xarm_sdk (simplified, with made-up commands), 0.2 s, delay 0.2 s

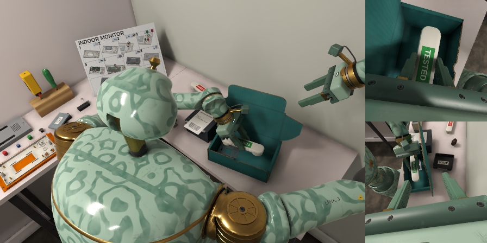R 548 -270 316, -1 70 -72, 100 3 1, 66. L 469 -119 90, 1 -58 -81, -100 -1 -1, 37. Base. Camera -126 -300 891, 54 40 -74, 50 -86 -11
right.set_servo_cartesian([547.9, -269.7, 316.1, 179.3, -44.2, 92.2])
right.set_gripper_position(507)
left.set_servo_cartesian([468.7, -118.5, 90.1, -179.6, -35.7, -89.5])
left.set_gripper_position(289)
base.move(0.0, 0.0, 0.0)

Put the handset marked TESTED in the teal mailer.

right.set_servo_cartesian([547.8, -269.7, 316.2, 179.2, -44.2, 92.2])
left.set_servo_cartesian([476.7, -125.8, 38.2, -179.5, -35.7, -89.4])
left.set_gripper_position(256)
base.move(0.1, 0.1, 0.0)
